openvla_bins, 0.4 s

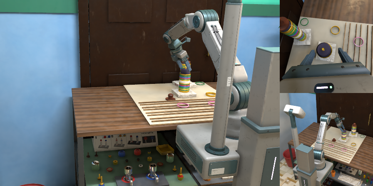R 269 -153 1835, 43 75 50, 46 29 -84, 80. Base. Camera 599, 3 -95 -31

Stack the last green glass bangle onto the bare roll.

174 112 143 135 96 109 186 128 128 128
